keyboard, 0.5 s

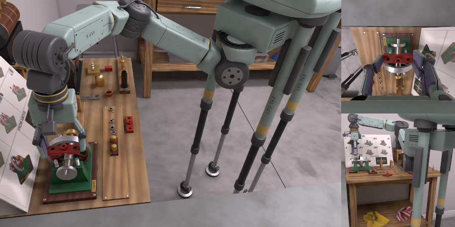R -205 510 450, 0 100 0, -98 0 -17, 72. Base. Camera 666, 6 65 76, 100 -9 0

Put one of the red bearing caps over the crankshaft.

> f28 x8
